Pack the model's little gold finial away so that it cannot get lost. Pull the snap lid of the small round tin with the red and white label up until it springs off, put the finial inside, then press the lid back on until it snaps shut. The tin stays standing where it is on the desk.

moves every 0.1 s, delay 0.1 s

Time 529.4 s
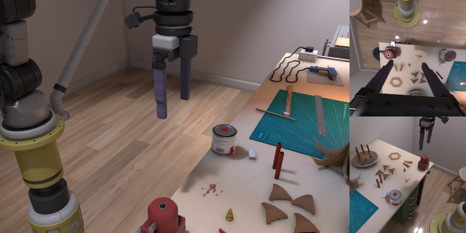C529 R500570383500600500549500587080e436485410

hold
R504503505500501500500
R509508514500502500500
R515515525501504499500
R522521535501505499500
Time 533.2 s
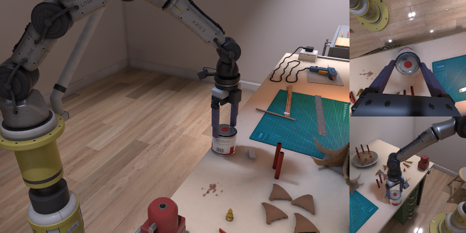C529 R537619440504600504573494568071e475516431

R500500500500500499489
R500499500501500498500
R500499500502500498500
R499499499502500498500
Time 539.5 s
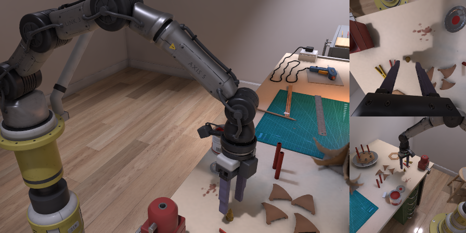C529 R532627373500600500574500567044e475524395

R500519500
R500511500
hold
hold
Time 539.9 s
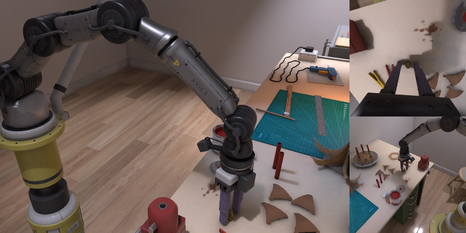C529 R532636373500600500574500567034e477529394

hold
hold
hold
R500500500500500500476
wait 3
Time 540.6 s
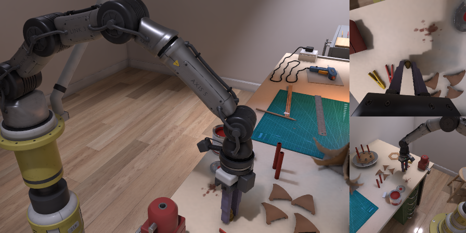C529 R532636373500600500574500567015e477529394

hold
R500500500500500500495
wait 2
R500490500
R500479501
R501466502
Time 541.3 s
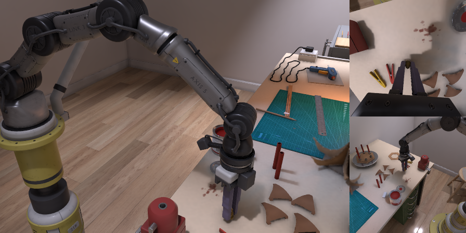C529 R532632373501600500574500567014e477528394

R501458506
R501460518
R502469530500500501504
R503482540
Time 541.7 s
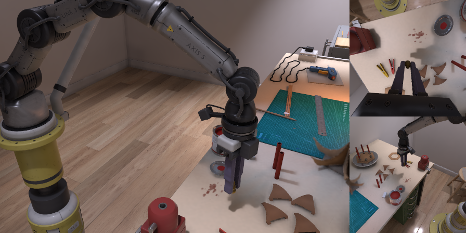C529 R532616378500600500574500567015e473518398

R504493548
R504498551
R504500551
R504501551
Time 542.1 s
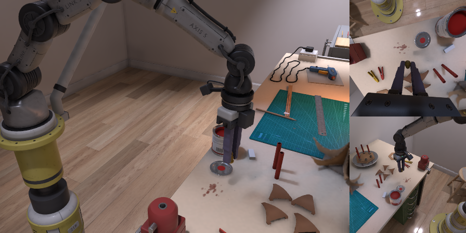C529 R534613399500600499574501567016e472513409

R504502551
R504501551
R504501550
R504501548
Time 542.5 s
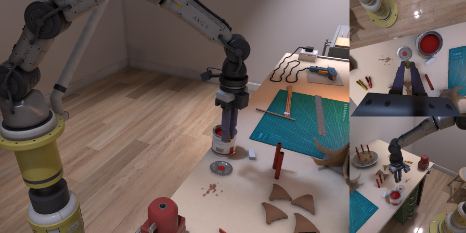C529 R536613422500600499574501567014e473513421

R504501544
R503500533
R501500521
R501500510
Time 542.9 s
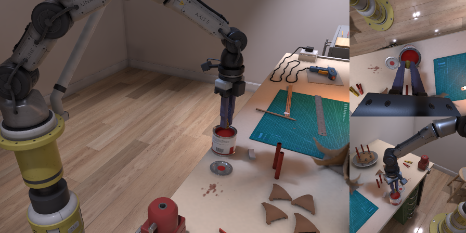C529 R538613439500600499574501567014e474515431

hold
hold
hold
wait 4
R500510500
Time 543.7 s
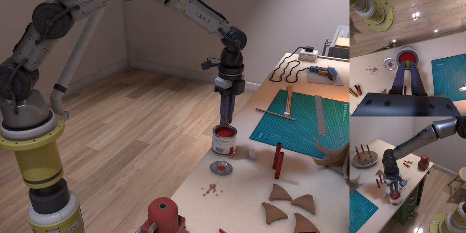C529 R538613440500600500574500567014e474515433

R500522500
R499533499
R500539499
R500533500
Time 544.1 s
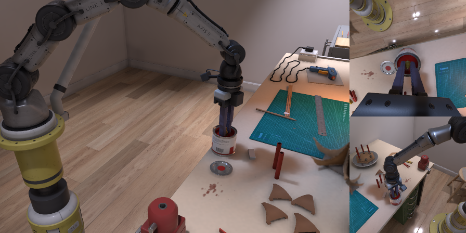C529 R538624440500600500574501567014e477520433

R500523500
R500514500
R500510500
hold
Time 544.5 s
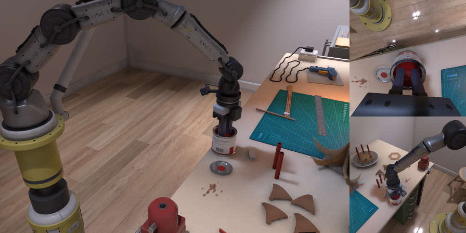C529 R538634440500600500574500567014e480526433

R500502500
R500500500
hold
R500500500500500500510
R500500500500500500508
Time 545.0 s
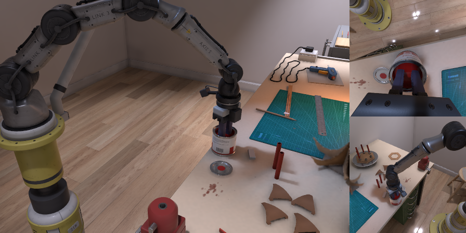C529 R538635440500600500574500567014e481527433

hold
hold
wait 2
R500489500
R500477500
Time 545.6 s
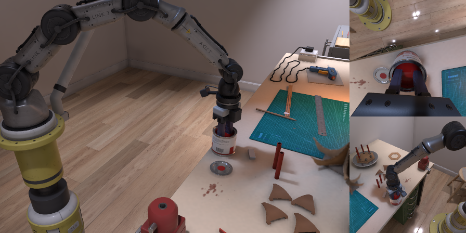C529 R538634440500600500574500567022e481527433

R500463500
R499456499
R499461494
R497473485500500500508
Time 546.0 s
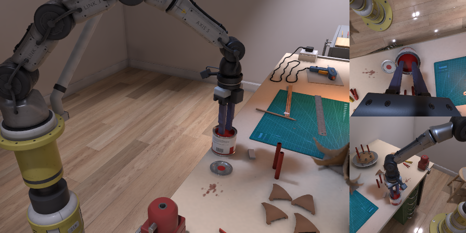C529 R538618440500600500574500568022e476518433

R494485470
R492497459500500500535
R492508459
R493517465500500501536
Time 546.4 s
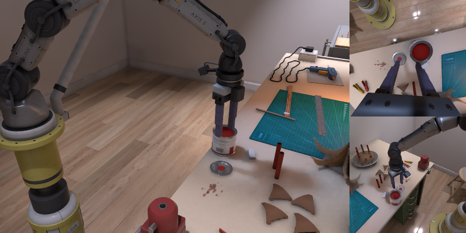C529 R535613426501600500574500567051e472512426

R495531478
R498540491
R500534498
R500523500
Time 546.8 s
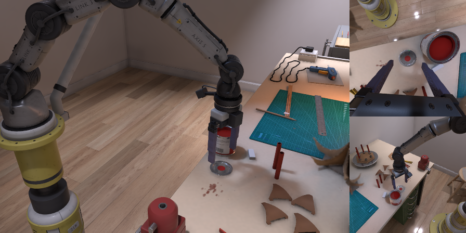C529 R533627418499600500574500568080e475518420

R500512500
hold
hold
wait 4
R500506500
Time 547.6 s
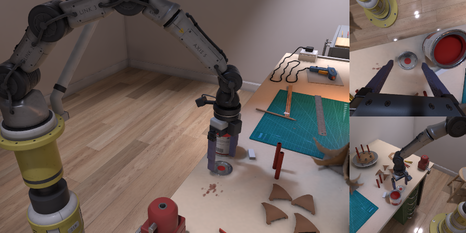C529 R533631417500600500574500568080e477521420

R500513500
R500514500
R501511500
hold
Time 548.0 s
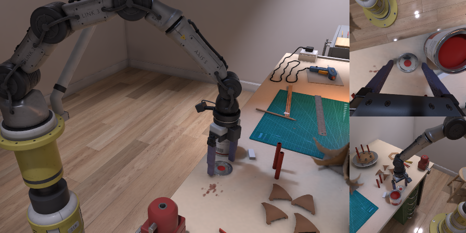C529 R533636417500600500574500568080e479524420

R500502500
hold
hold
R500500500500500500480
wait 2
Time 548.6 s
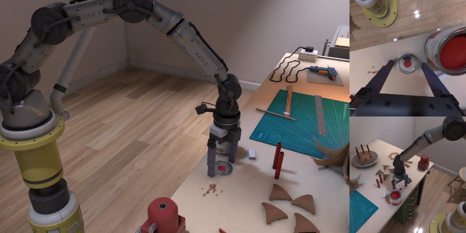C529 R533637417500600500574500568076e479525420

hold
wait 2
R500491500
R500481500
R500469500
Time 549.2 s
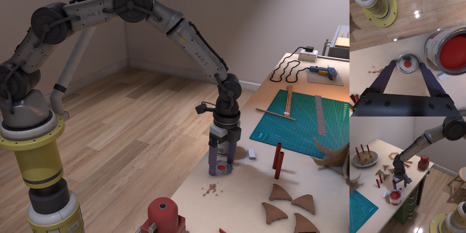C529 R533635417500600500574500568069e479524420

R500461500
R501460504500500500500
R502465511
R504476523
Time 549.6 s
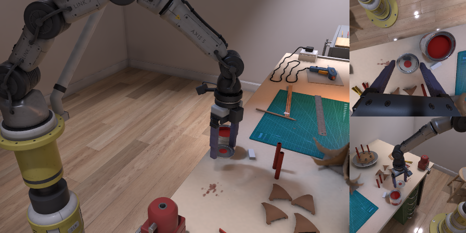C529 R533620418500600500574500567069e474515421

R506487532
R507495538
R507499538
R506501529
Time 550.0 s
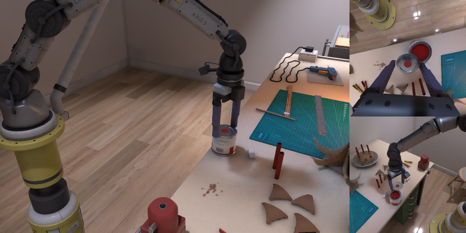C529 R536613431500600500574500567069e473513428

R504501518
R502500509
hold
hold
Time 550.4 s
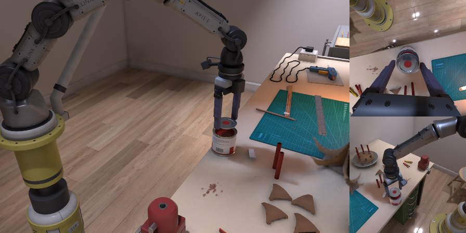C529 R538613440500600500574500568069e474515432

hold
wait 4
R500506500
R500511500
R500513500
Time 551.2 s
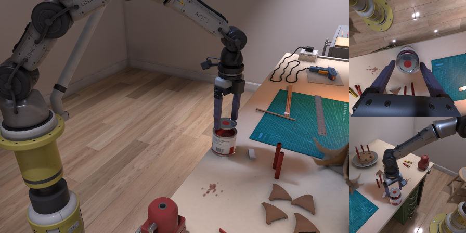C529 R538614440500600500574500568069e474516432

R500510500
R500507500
R500504500
hold
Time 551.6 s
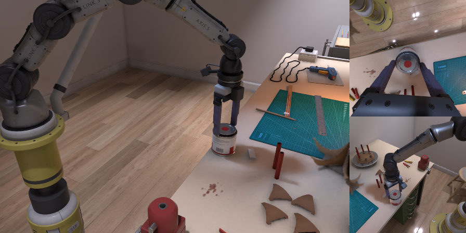C529 R538618440500600500574500568069e476518433

R500501500500500500510
R500501500500500500508
hold
hold
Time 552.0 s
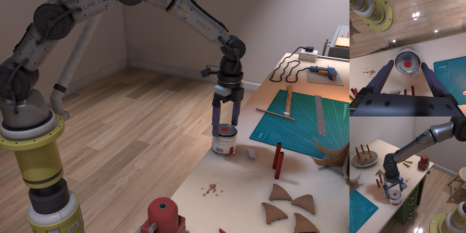C529 R538619440500600500574500568079e476518433

R500499500
R500495500
R500492500
R500494500
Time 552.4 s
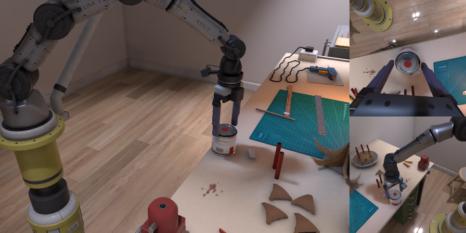C529 R538618440500600500574500568077e476518433

hold
R500499500
R500499500500500500473
hold
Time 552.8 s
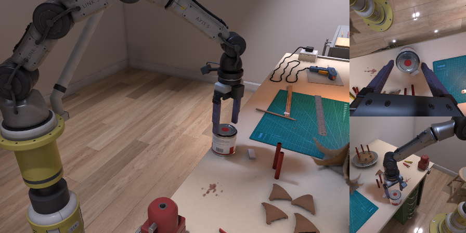C529 R538616440500600500574500568077e475517432

hold
hold
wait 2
R500501500
R500503500
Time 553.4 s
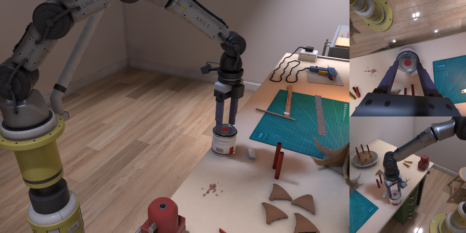C529 R538616440500600500574500568050e475517432

R500505500
R500506500
R499508500
R498513500
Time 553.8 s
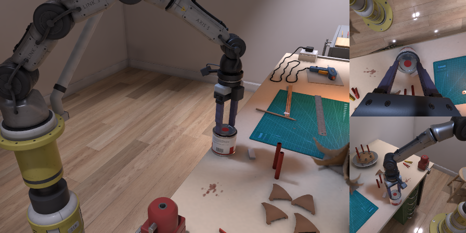C529 R538618440500600500574500568050e476518433

R497515500
R497515500
hold
hold
R499508500
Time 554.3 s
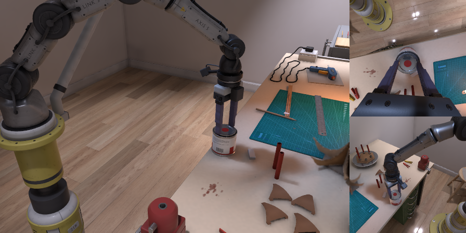C529 R538618440500600500574500568050e476518433

R500501500
R500492500
R500485500
R500483500
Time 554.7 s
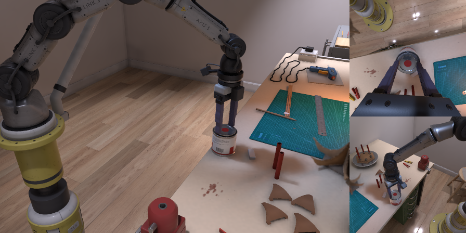C529 R538617440499600500574501568050e475517432

R500485500500500500504
R500478500
R500470500500500500529
R500472500
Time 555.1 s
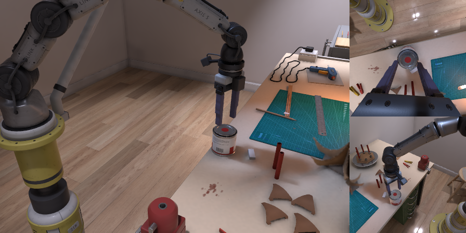C529 R538609440500600500574500568054e473513432

R500480500
R500489500
hold
hold
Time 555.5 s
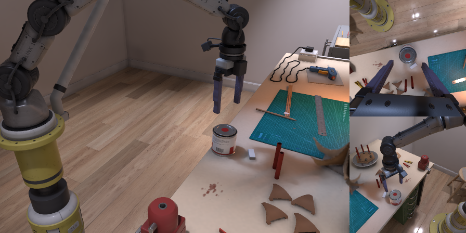C529 R538599440500600500574500568080e470510432

hold
hold
hold
hold
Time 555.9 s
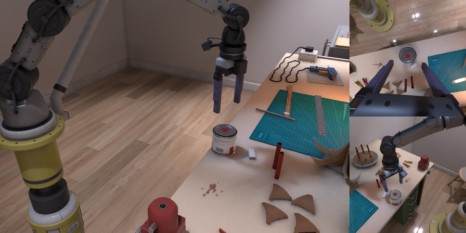C529 R538599440500600500574500568080e470510432

hold
hold
hold
hold
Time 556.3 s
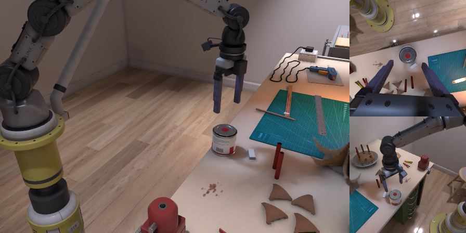C529 R538599440500600500574500568080e470510432

done
